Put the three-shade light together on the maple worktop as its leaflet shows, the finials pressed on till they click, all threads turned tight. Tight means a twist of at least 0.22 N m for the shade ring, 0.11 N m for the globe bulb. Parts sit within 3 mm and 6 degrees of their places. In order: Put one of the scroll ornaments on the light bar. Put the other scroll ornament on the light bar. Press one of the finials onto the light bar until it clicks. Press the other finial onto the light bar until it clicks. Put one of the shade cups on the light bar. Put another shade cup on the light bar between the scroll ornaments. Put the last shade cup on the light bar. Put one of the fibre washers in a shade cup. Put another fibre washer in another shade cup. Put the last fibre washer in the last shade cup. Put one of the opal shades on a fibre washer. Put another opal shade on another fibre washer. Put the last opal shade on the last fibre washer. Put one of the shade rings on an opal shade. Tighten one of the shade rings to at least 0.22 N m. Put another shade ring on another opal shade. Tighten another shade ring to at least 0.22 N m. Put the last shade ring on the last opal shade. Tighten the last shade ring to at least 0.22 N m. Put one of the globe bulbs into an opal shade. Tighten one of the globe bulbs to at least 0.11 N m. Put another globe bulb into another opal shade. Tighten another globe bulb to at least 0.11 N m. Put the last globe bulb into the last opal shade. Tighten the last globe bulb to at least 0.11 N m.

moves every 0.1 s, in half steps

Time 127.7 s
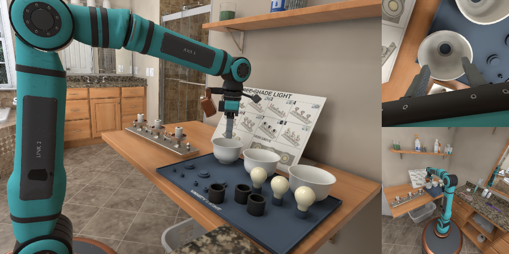C515 R536561454500600500485500401061

hold
hold
R498514500
R498532500
R498550500
R498556498
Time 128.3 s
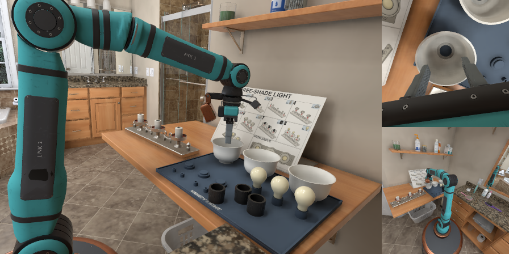C515 R536567454499600500485500401061

R498552498
R498544498
R498532498
R498520498
R498510498
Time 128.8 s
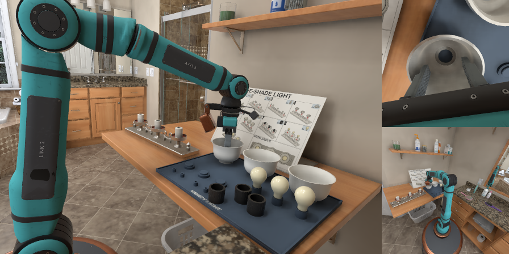C515 R536575454500600500485500401061

R500502498500500498517
R500496498
R498492500
R498492500
hold
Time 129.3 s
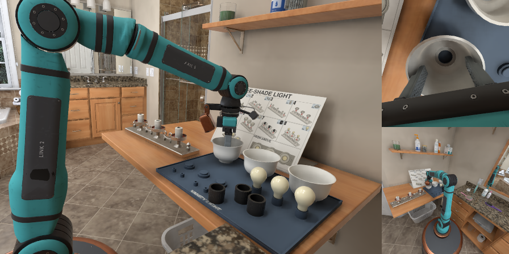C515 R536575454500600500485500401073

hold
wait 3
R492480503
R485460510
R467440525
R449432540
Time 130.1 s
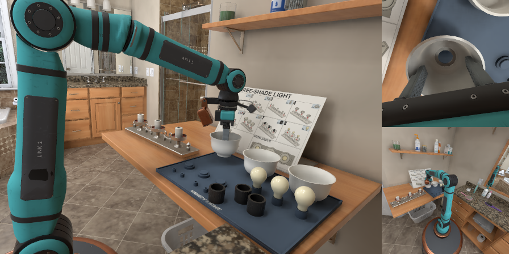C515 R532569457500600500485500401073

R430428555
R419428565
R414428572
R410430572
R410434575
